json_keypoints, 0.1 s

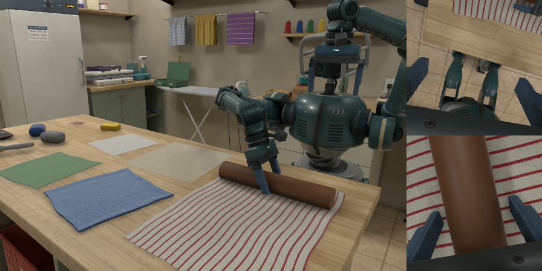R 559 -2 23, 1 40 -92, 100 -1 0, 82. L 407 95 287, 0 0 -100, 5 -100 0, 108. Base. Camera 1305 295 398, -78 -56 -28, -59 81 0
{"right": {"points": [558.4, -49.8, 133.7, 507.9, -2.1, 23.2, 610.4, -2.6, 23.7]}, "left": {"points": [407.0, 95.3, 406.9, 410.1, 31.2, 286.9, 404.2, 159.4, 286.9]}, "base": [0.0, 0.0, 0.000]}

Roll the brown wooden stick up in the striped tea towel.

{"right": {"points": [558.4, -49.8, 159.7, 507.9, -2.1, 49.2, 610.4, -2.6, 49.7]}, "left": {"points": [414.5, 98.3, 381.9, 429.2, 44.3, 261.9, 400.0, 152.4, 261.9]}, "base": [0.0, -0.2, 0.000]}
